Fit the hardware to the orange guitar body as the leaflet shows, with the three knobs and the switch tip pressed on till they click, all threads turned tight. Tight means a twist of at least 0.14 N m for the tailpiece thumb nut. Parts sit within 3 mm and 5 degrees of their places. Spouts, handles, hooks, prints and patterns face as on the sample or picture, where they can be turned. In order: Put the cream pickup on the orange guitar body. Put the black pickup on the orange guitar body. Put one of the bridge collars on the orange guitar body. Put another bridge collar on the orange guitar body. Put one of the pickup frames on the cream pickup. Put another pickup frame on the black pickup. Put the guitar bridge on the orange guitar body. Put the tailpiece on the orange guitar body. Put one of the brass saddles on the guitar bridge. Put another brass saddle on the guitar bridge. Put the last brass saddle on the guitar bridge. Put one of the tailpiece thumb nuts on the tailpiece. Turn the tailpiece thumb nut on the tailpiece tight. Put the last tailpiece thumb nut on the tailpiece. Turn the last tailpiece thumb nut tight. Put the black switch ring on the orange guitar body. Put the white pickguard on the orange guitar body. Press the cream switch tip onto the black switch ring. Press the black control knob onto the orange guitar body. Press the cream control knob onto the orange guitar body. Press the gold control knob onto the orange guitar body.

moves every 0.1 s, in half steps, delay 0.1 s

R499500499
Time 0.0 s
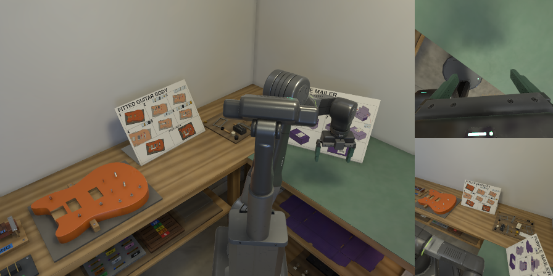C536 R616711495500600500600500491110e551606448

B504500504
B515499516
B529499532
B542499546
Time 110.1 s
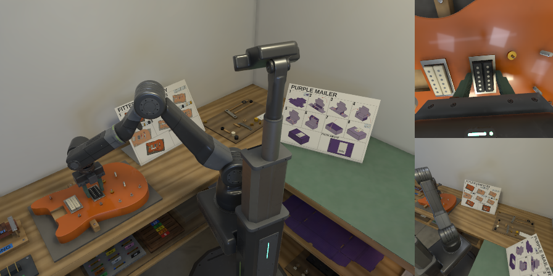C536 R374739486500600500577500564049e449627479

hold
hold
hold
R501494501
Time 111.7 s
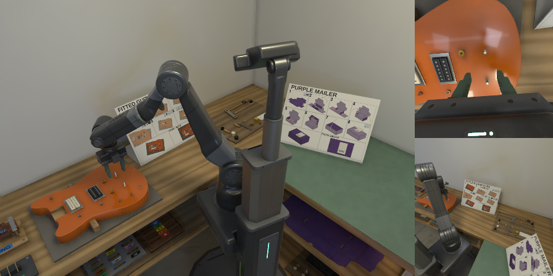C536 R398727504500600499576500565042e470613488

R585500565
R586498567
R586498567500498500500
R584498567
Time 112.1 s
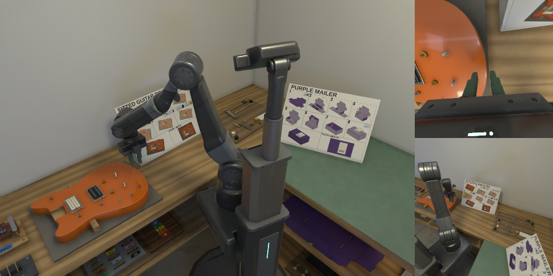C536 R416727519500600500576500565025e481608493

R584498567
R586498567
R586498567
R585500568501498499500
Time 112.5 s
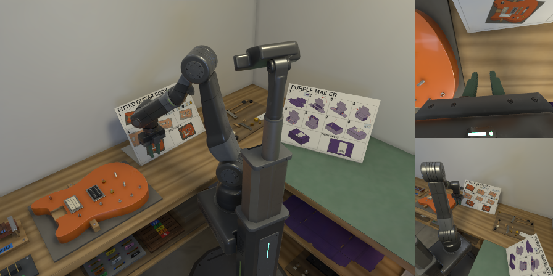C536 R435727533500600499575501566025e491605497

R585500568
R584498567
R584498567
R585500568
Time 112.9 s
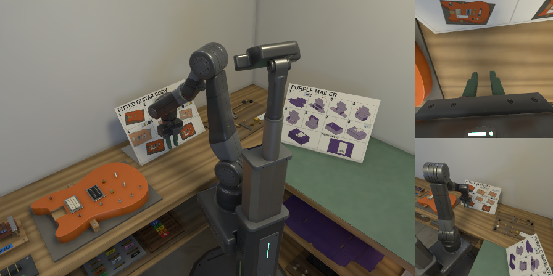C536 R453727548500600499574500567025e499604500

R585500568501498499500
R585498568
R585498568
R584498567
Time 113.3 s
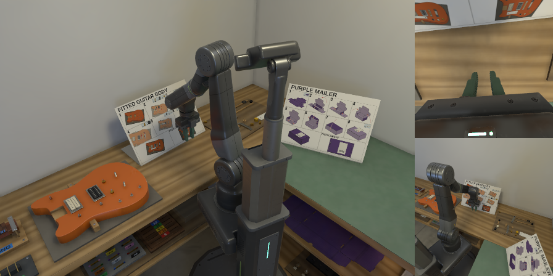C536 R472727562500600500574500567025e503604504

R584500567501498499500
R584500570
R584498570
R585498568
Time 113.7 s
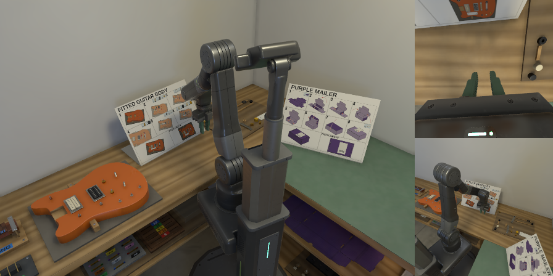C536 R490727577500600500573500568025e506605512

R585498568
R584500570500498500500
R582500568
R585500568
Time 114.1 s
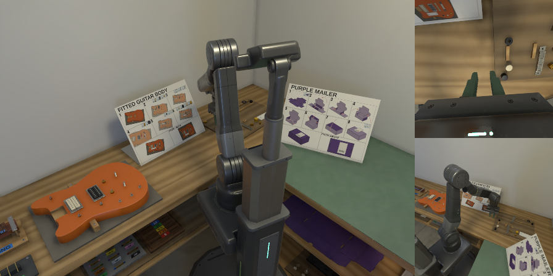C536 R509727592500600499573501569025e510607522

R585498568
R584504567501498499500
R582518565
R577534559
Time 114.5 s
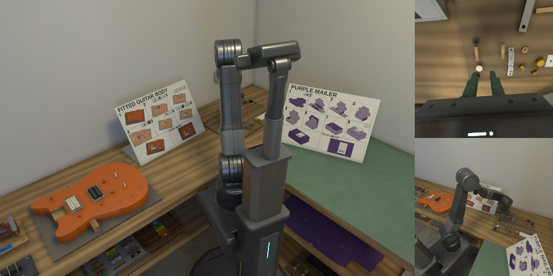C536 R527727607499600499572501569025e516612535

R563550548
R543552533
R521538516
R506520503
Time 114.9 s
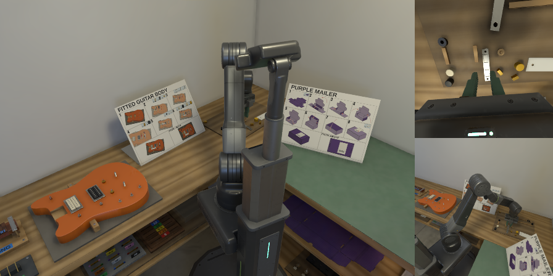C536 R541737618500600499572501570025e522620549

hold
hold
hold
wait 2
R496500496
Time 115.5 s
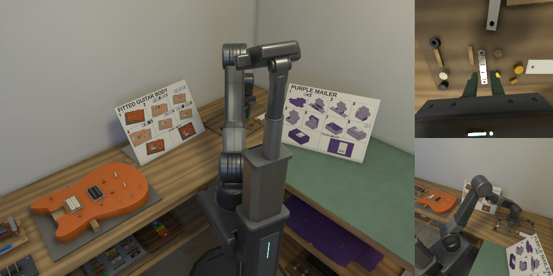C536 R542740619500600500572500570025e522622551

R494498494
hold
hold
hold
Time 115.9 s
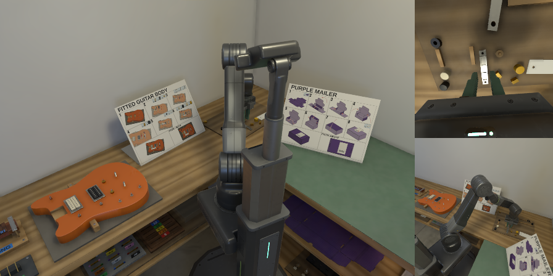C536 R542740618500600500572500569025e522621550

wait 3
R500502497
R500510497
R500522497
R500530497
R500534497
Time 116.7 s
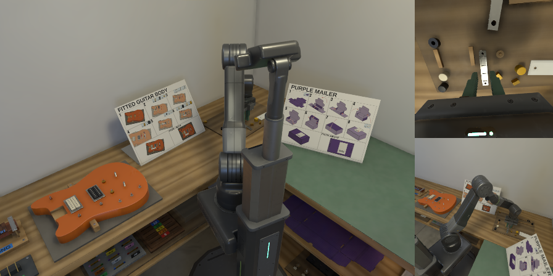C536 R542743618500600500572500570025e522622552

R499534499
R500524497
R500512497
hold
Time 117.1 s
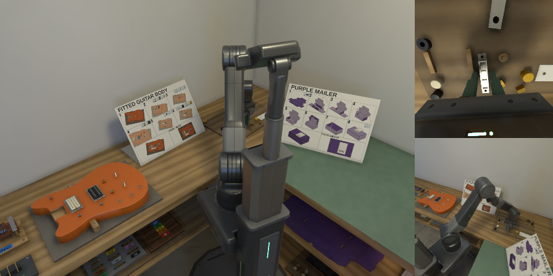C536 R542750618500600500572500570025e522625556

hold
hold
R499498499500500500475
hold
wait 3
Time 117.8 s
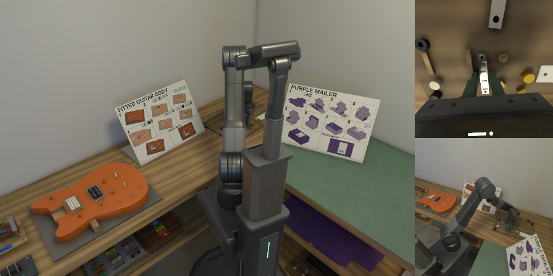C536 R542750618500600500572500569024e522626556

hold
R500492497
R500482497
R497458497
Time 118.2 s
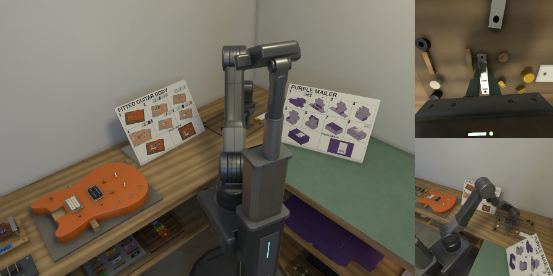C536 R542750618500600500572500570016e522626556

R497426497
R486410488
R468412473
R446432455
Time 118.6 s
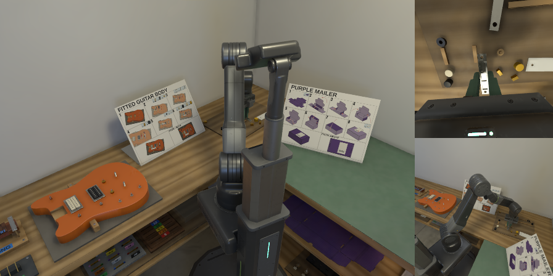C536 R540734617500600500572500569016e521620548

R426460441500502500500
R416484433
R414496430
R415500429
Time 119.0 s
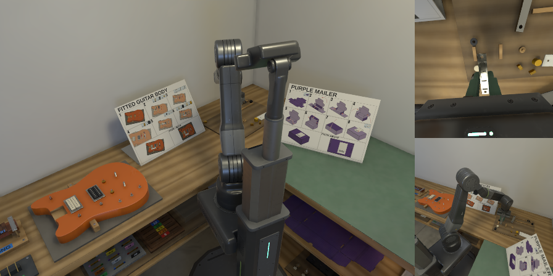C536 R524727604500600500573500569016e515611533

R415500429500502500500
R415498429
R415498432
R415498432
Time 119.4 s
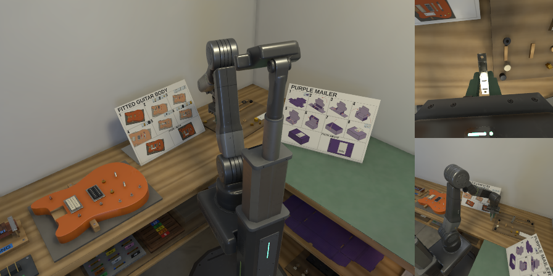C536 R505727589501600500573499568016e509607521

R415500432499502501500
R415500432
R415500432
R415498432
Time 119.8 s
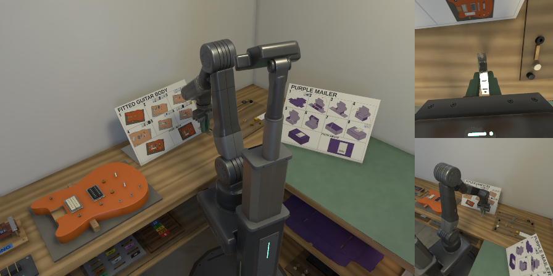C536 R486727574501600500574499567016e505605511

R415498432
R414498433500502503500
R414500433
R414500433
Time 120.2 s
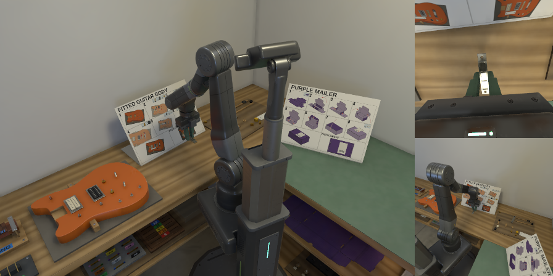C536 R467727559500600500574499567016e503604504

R412500432
R412500432499502501500
R414500433
R414500433
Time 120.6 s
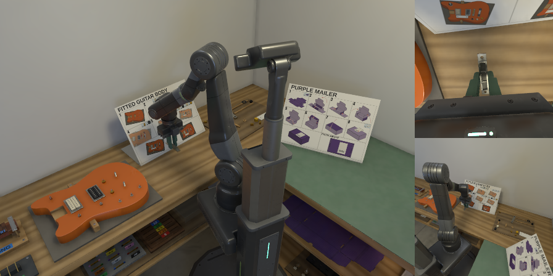C536 R449727544500600500575499566016e498604499

R414498433
R414498433
R414500433499502501500
R414500433
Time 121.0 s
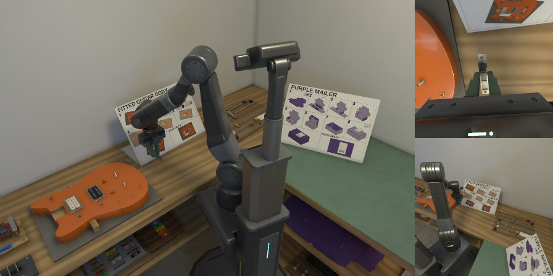C536 R430727529500600500575499566016e490605496

R414500433
R412500432
R412498432500502500500
R414498433
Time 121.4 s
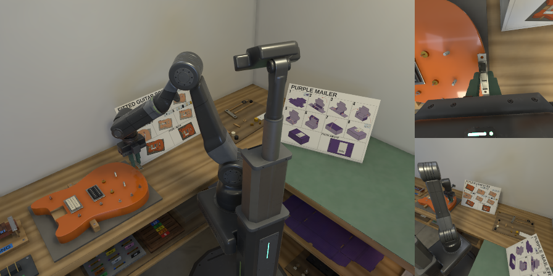C536 R411727514500600500576499565016e480609492

R416500433
R419506436
R422516439
R439522451499502501500
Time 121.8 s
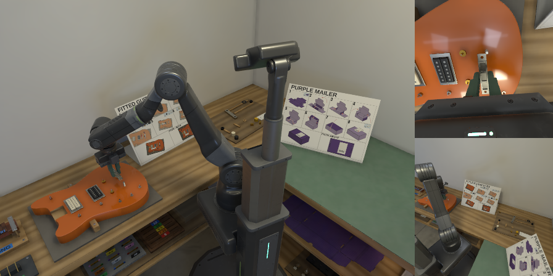C536 R392728500501600501576499565016e467614487

R462524470
R485516487
R496506496
hold
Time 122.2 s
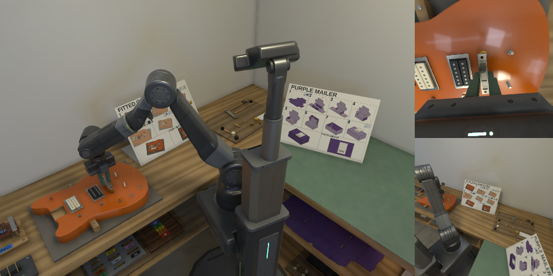C536 R385733494500600500577500564016e459619483

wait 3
R504498501
R506498503
hold
hold
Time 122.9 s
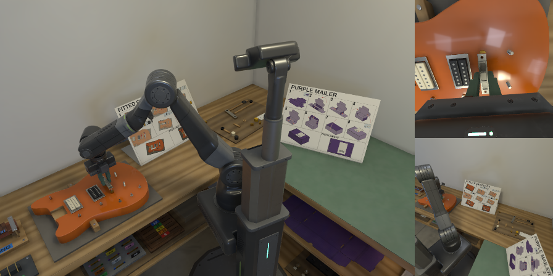C536 R385733494500600500577500564016e459619483

R501500501
R501502501
R501504501
R501506501
R501508501
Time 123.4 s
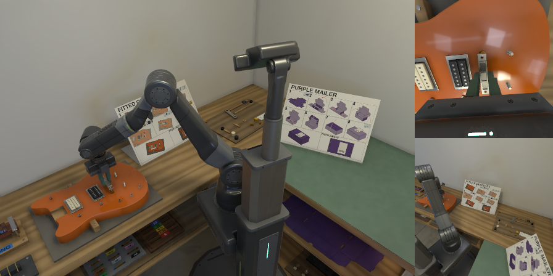C536 R385734494500600500577500564016e459620483

R503508500
R503508500
R501508501
R501506501
